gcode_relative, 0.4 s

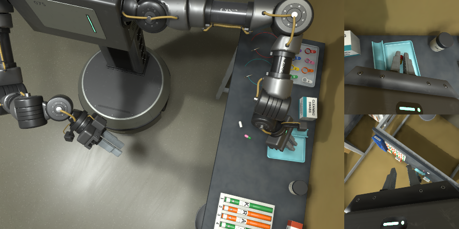R 469 238 150, 31 84 -45, -68 -14 -72, 30. L 310 792 37, 18 68 -71, 97 -26 -1, 9. Camera 568 431 1085, -25 -6 -97, -23 97 0

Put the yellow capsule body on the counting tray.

T2 G91 G1 X0.6 Y-0.2 Z-13.7 A0.0 B0.0 C0.0 S7.1
